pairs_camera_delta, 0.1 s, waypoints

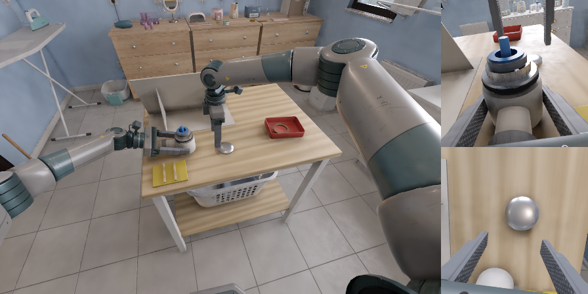R -19 -44 762, 0 69 72, 17 71 -68, 86. L -151 -15 796, 91 6 40, 25 70 -67, 83. Camera 594, 0 -69 -72

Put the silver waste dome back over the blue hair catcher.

R: position x=+42 y=+19 z=+17 rotation rx=-0.2 ry=+0.0 rz=-0.3 | L: position x=+0 y=+0 z=+0 rotation rx=-0.2 ry=-0.4 rz=+0.4 grip=-10
